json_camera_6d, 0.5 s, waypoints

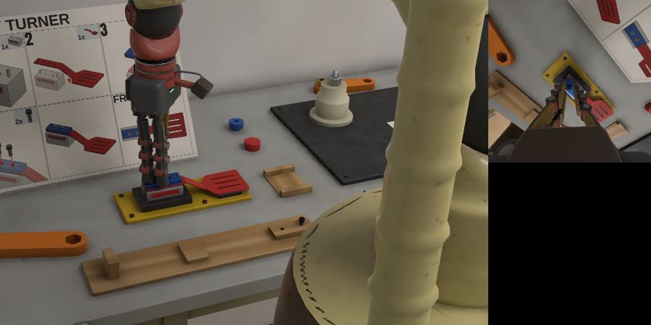R -143 12 1363, -3 87 49, 31 -46 83, 16. Camera 1594, 3 -86 -51
{"arm": {"position": [-0.143, 0.012, 1.363], "rotation": [-0.952, -0.175, 0.252, 0.305, -0.464, 0.832], "gripper": 0.016}}

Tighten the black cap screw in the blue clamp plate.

{"arm": {"position": [-0.143, 0.010, 1.366], "rotation": [-0.955, 0.127, -0.267, -0.295, -0.481, 0.826], "gripper": 0.000}}
